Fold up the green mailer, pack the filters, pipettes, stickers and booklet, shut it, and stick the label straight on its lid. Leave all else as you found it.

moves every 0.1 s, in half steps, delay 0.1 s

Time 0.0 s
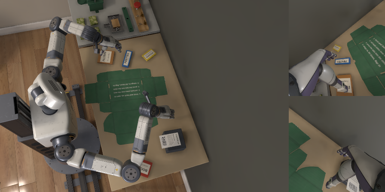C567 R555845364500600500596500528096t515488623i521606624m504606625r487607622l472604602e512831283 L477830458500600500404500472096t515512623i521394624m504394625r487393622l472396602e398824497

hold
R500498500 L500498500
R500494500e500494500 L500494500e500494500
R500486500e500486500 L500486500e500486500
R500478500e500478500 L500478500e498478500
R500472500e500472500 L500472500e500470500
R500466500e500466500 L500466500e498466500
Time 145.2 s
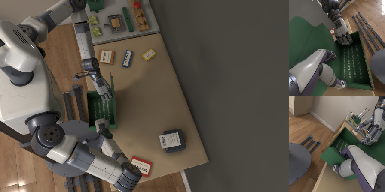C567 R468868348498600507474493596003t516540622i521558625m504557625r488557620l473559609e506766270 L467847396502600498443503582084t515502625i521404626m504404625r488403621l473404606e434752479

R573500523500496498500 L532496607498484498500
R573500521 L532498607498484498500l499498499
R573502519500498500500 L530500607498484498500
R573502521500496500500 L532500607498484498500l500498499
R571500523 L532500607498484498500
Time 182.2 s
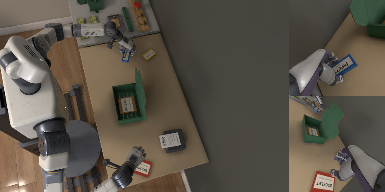C567 R515833303509598515550483585032t515524624i521570625m504571625r488571621l473572610e434798229 L502853471500600500402500519040t515482624i521426625m504426625r487427622l473429609e398805472

L466482401500486500500e467520483
L472494393500486500500e479534469
L484496391500484500500
L496496392500484500500
L504498388498484502500
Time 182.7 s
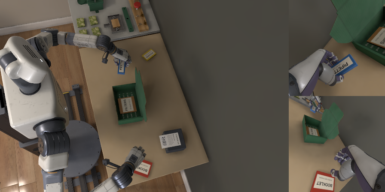C567 R515833303509598515550482585032t515524624i521570625m504571625r488571621l473572610e434798229 L495849445500600501400500506040t515482624i521426625m504426625r487427622l473429609e391811467

L514498388498484502500
L522500389500486500500
L524500391500486500500
L524500393500486500500
L524500391500484500500
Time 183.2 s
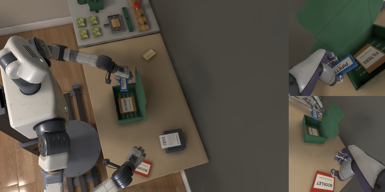C567 R515833303509598515550483585032t515524624i521570625m504571625r488571621l473572610e434798229 L499848416500600500400500492040t515482624i521426625m504426625r487427622l473429609e402824450

L524502391500484500500
L522514401500486500500
L519532415500490500500
L512554446500494500500m500504499r501503499
L505568474
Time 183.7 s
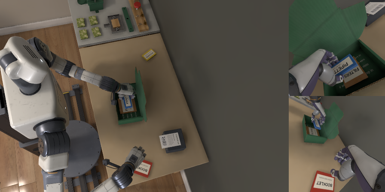C567 R515833303509598515550482585032t515524624i521570625m504571625r488571621l473572610e434798229 L504853391500600500402500480040t515482624i521426625m504426625r487427622l473429609e413832429

L500572494
L500566500e482502501
L500548502e490500504
L498532502e492500502
L498516500e496502500
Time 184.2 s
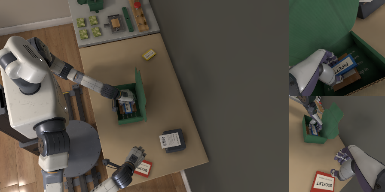C567 R515833303509598515550482585032t515524624i521570625m504571625r488571621l473572610e434798229 L505869389500600500402500479040t515482624i521427625m504427625r488427622l473429609e410834426

hold
hold
L500498502500498500500
hold
L500500500
Lt499494499i500503499m500502499r500501500
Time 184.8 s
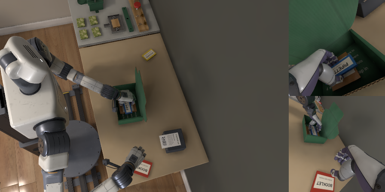C567 R515833303509598515550482585032t515524624i521570625m504571625r488571621l473572610e434798229 L505870389500600500402500479040t515482624i521427625m504427625r488427622l473429609e409834426

Lt499500500i500501500m500501500r500501500
Lt500502500i500498500m500498500r500498500l500498500
Lt500504500i500495500m500495500r500495500l500495500
Lt500506500i500491500m500491500r500490500l501490500
Lt500504500i500493500m500493500r500493500
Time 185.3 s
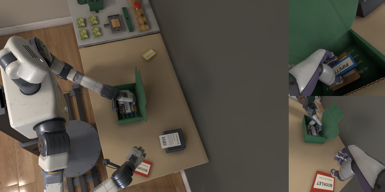C567 R515833303509598515550482585032t515524624i521570625m504571625r488571621l473572610e434798229 L505870389500600500402500479047t515486624i521423625m504423625r488424622l473426609e409834426

Lm500497500l500493500
Ll499495500
hold
hold
Lt500499500i500501500
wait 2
R501524540496498504500 L500464500
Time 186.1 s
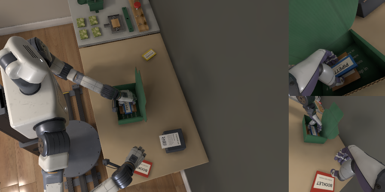C567 R515833303509598515550482585032t515524624i521570625m504571625r488571621l473572610e434798229 L505870389500600500402500479055t515488624i521418625m504418625r488418622l473416609e409834426

R499548580492496506500e561526522 L500428500
R500558598490494506500e571546541 L502410502500502500500
R501554592490496506500e560556554 L500416510500504500500e531486527
R500532560 L489432540500514498500e512478562
R497510524498498500500 L479452569500528498500
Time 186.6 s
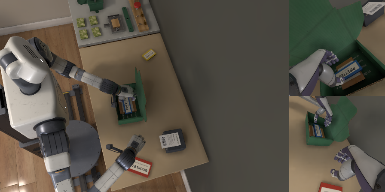C567 R515845322504600508547491588032t515524624i521570625m504571625r488571621l473572610e447806236 L504852391501600500402501481055t515488624i521419625m504418625r488418622l473416609e414832428

L473474591498536498500
L470488599498540496500
L470496605498540496500
R502502500 L470498605498540496500
L470498603498540496500
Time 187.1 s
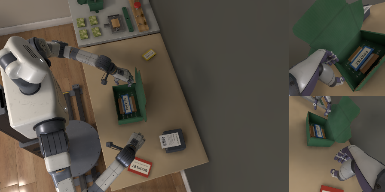C567 R515845323504600508547491588032t515524624i521570625m504571625r488571621l473572610e448808238 L498846415503600499401504514055t515488624i521419625m504418625r488418622l473416609e403822454

R500500500 L470496603498540496500
L470496603498540496500
L470496603498540496500
L470496605498540498500
L472496597498538498500
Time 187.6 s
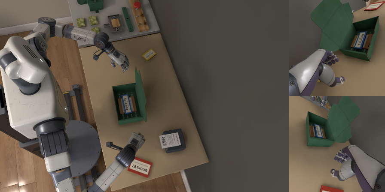C567 R515845323504600508547491588032t515524624i521570625m504571625r488571621l473572610e448808238 L490846443506600496413507549055t515488624i521419625m504418625r488418622l473416609e389800476

L484498559498526498500
hold
L500500500
hold
hold
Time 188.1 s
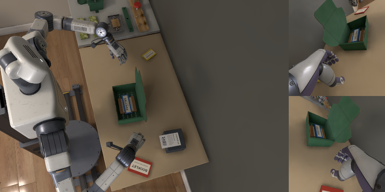C567 R515845323504600508547491588032t515524624i521570625m504571625r488571621l473572610e448808238 L488845453507600494421509561055t515488624i521419625m504418625r488418622l473416609e386793480

hold
hold
hold
L498502498
hold
L500500500
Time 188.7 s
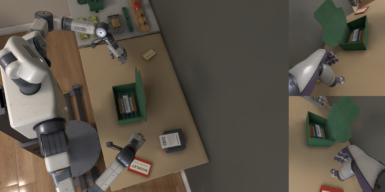C567 R515845323504600508547491588032t515524624i521570625m504571625r488571621l473572610e448808238 L487845453506600494421509561055t515488624i521419625m504418625r488418622l473416609e386793480

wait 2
R502500500
L498500500500498498500 B500501498
R504500502 L496500500 B500503496
R504500502500498500500 L492500500500498500500 B500504494
R504500504500496500500 L490500502500498500500 B500505493
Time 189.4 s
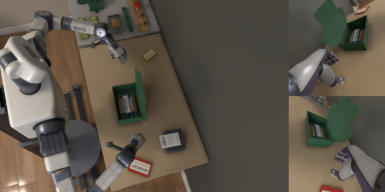C567 R515845323504600508547491588032t515524624i521570625m504571625r488571621l473572610e448808238 L487845453507600495421509561055t515488624i521419625m504418625r488418622l473416609e386793481

R506502504500496500500 L490502502500496500500 B500506491
R508500504500496500500 L488500500500494500500 B500507489
R510500506500494500500 L486500499500494500500 B501508487
R512500506500494500500 L484500499500494500500 B501509486
R514500507500494502500 L484500501500494500500 B500511484
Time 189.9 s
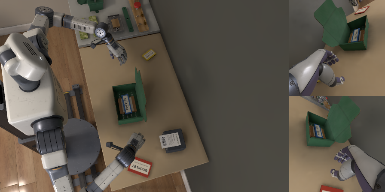C567 R515845323504600508547491588032t515524624i521570625m504571625r488571621l473572610e446808240 L487845453507600495421509561055t515488624i521419625m504418625r488418622l473416609e387790485

R514500507500492500500 L480500499500494500500 B500512482
R516498509500492500500 L478500499500492500500 B500512481
R516500509500492500500 L478500499500492500500 B500513481
R518500509500492500500 L480500499500492500500 B499514480
R520500511500492500500 L480500499500490500500 B499514478
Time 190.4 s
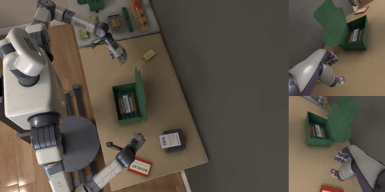C567 R515845323504600508547491588032t515524624i521570625m504571625r488571621l473572610e442809245 L487845453507600495421509561055t515488624i521419625m504418625r488418622l473416609e389785494

R520500511500490500500 L478500501500490500500 B500514477
R522500511500490500500 L478500499500490500500 B499515477
R524500511500490500500 L480500499500490500500 B498516477
R524498511500490500500 L478500501500490500500 B498516477
R524500511500490500500 L478500501500490500500 B498516476
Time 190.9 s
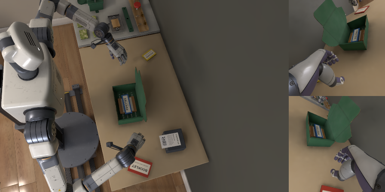C567 R515845323504600508547491588032t515524624i521570625m504571625r488571621l473572610e437810252 L487845453507600495421509561055t515488624i521419625m504418625r488418622l473416609e394778504

R526500511500490500500 L480500499500490500500 B498516476
R526502511500490500500 L482500499500490500500 B497516476
R526500511500490500500 L482500501500490500500 B497515477
R524500513500490500500 L480500501500492500500 B497515477
R526500513500492500500 L482500501500492500500 B497514477
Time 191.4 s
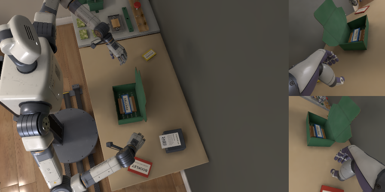C567 R515845323503600508547492588032t515524624i521570625m504571625r488571621l473572610e432811261 L487845453507600495421509561055t515488624i521419625m504418625r488418622l473416609e402771514

R526500511500492500500 L486500501500492500500e490484504 B497514478
R526500509500492500500 L486500501500490500500 B496513480
R524500511500492498500 L486500499498492500500 B496513481
R520498511500492498500 L486500501500492500500 B497512482
R520500509500492500500 L490500502500492500500 B497511483
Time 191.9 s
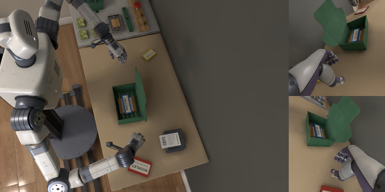C567 R514845323504600508547491588032t515524624i521570625m504571625r488571621l473572610e428812270 L487845453507600495421509561055t515488624i521419625m504418625r488418622l473416609e410765522

R520500507500494500500 L492500502500494500500 B497509484
R518502507500496500500 L492500502500496500500 B497508486
R516500507500494500500 L492500500500496500500 B497508488
R514500507 L492500500500494500500 B497507489
R512498506500496500500 L494500502 B498506490
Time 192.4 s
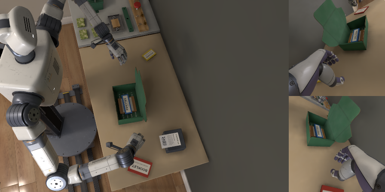C567 R515845323504600508547491588032t515524624i521570625m504571625r488571621l473572610e427812274 L487845453507600495422509561055t515488624i521419625m504418625r488418622l473416609e415763525

R510500504 L496500502 B499504493
R508500502500498500500 L498500500500498500500 B499503495
R504502500 B499502497
hold
hold
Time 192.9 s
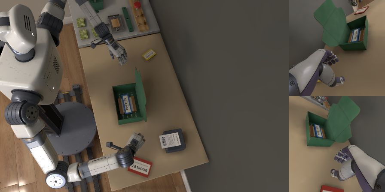C567 R514845323504600508547491588032t515524624i521570625m504571625r488571621l473572610e426812277 L487845453507600495422509561055t515488624i521419625m504418625r488418622l473416609e416763527

hold
hold
hold
hold
L523506515500502500500t500504500i500496500m500496500r499496500l500497500e510504498
